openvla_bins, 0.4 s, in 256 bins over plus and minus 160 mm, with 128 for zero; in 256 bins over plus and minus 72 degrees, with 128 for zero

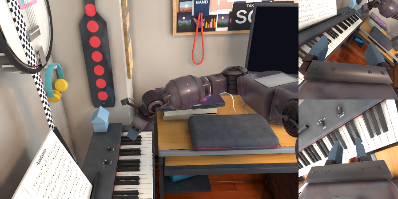R -64 139 1094, -44 76 48, 31 -37 87, 34. L 62 317 486, -40 -22 89, 84 -49 25, 94. Camera 798, -4 -87 -49

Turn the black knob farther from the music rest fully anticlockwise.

70 138 138 128 137 105 93 128 128 128 128 128 128 255
